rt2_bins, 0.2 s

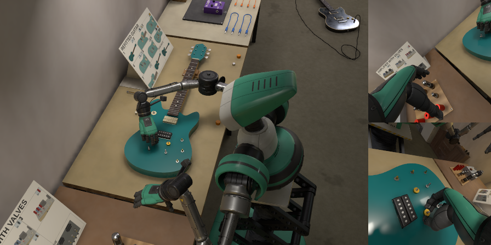R 548 7 58, 1 -1 -100, -63 77 -2, 16, tips 15 28 124, 24 60 125, 6 58 125, -10 40 66, -21 39 59. L 336 416 258, 0 0 -100, -100 0 0, 96, tips 15 12 123, 21 -106 124, 4 -106 125, -13 -107 122, -28 -104 102. Base. Camera -24 992 1400, 26 -62 -74, -93 -36 -3

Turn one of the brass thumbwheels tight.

0 128 128 128 129 127 48 255 129 132 126 128 126 127 128 126 127 128 128 126 129 128 127 128 128 128 128 128 128 0 128 128 128 128 128 128 128 128 128 128 128 128 128 128 128 128 128 128
